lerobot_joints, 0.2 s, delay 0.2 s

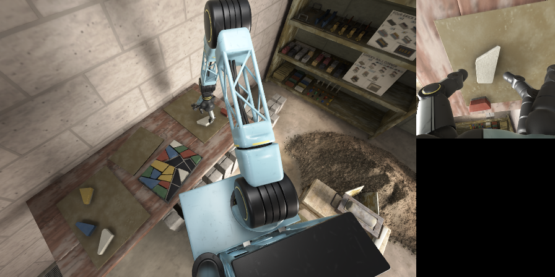R joints 5 55 1 101 2 23 -24, 721 -43 93, 1 2 -100, 96 29 2, 79, tips 0 -52 176, 30 125 157, 0 50 178, -30 124 157. Torso joints 748. Base. Camera 5 182 1024, 49 -16 -85, -32 -95 0
{"j1.pos": 4.9, "j2.pos": 55.4, "j3.pos": 0.7, "j4.pos": 101.1, "j5.pos": 2.3, "j6.pos": 23.0, "j7.pos": -23.6, "grip.pos": 52, "thumb_x.pos": 0.0, "thumb_y.pos": -51.8, "thumb_z.pos": 176.1, "index_x.pos": 30.3, "index_y.pos": 124.5, "index_z.pos": 157.0, "middle_x.pos": 0.0, "middle_y.pos": 50.0, "middle_z.pos": 178.1, "ring_x.pos": -30.3, "ring_y.pos": 124.4, "ring_z.pos": 157.3, "t1.pos": 747.7, "forward.pos": 0.0, "left.pos": 0.0, "turn_left.pos": 0.0}

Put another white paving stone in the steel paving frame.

{"j1.pos": 4.2, "j2.pos": 55.8, "j3.pos": 0.1, "j4.pos": 101.0, "j5.pos": 1.6, "j6.pos": 22.0, "j7.pos": -23.7, "grip.pos": 52, "thumb_x.pos": 0.0, "thumb_y.pos": -52.2, "thumb_z.pos": 176.1, "index_x.pos": 30.3, "index_y.pos": 124.0, "index_z.pos": 157.7, "middle_x.pos": 0.0, "middle_y.pos": 50.6, "middle_z.pos": 178.2, "ring_x.pos": -30.3, "ring_y.pos": 124.5, "ring_z.pos": 157.3, "t1.pos": 747.7, "forward.pos": 0.1, "left.pos": 0.0, "turn_left.pos": 0.0}
